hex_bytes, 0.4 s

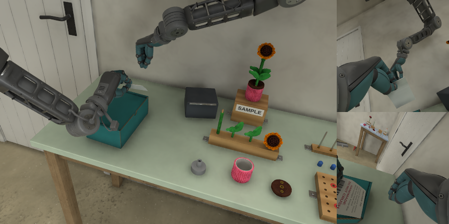R -63 491 921, -7 100 3, -74 -7 67, 0, tips 15 43 124, 21 53 125, 4 50 125, -13 51 122. L -107 488 785, 44 40 80, -5 90 -42, 0, tips 15 -38 124, 19 -48 125, 4 -49 123, -12 -48 120. Base. Camera 1452, 3 61 79, 100 -5 0

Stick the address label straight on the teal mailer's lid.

7FB7F27FE800800800FFF80080080080080080080080080080080080067F8B466382880880DFFF80C7FF803800800800800800800800800800800800800
